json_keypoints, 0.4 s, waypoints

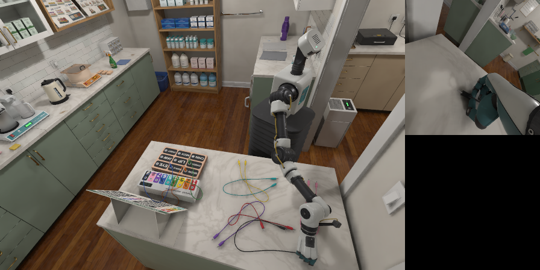R 499 -682 875, 0 0 -100, 54 -84 0, 0, tips 18 37 104, 20 54 106, 7 43 71, -10 40 64, -21 40 57. Base. Camera 432 -1135 1898, -57 46 -68, 69 72 -9
{"arm": {"points": [499.2, -682.2, 994.6, 493.7, -673.2, 874.6, 504.6, -690.0, 874.6], "thumb": [18.2, 37.2, 104.5], "index": [20.0, 53.9, 105.8], "middle": [6.5, 43.2, 71.4], "ring": [-10.1, 40.2, 64.2], "little": [-21.0, 39.6, 57.3]}, "base": [0.0, 0.0, 0.000]}

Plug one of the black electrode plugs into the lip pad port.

{"arm": {"points": [498.3, -682.1, 992.8, 492.8, -673.3, 872.8, 503.7, -690.0, 872.7], "thumb": [18.8, 45.0, 101.9], "index": [20.4, 46.8, 103.3], "middle": [6.6, 43.2, 66.6], "ring": [-10.0, 40.1, 59.5], "little": [-20.8, 39.6, 53.8]}, "base": [0.1, 0.1, 0.000]}
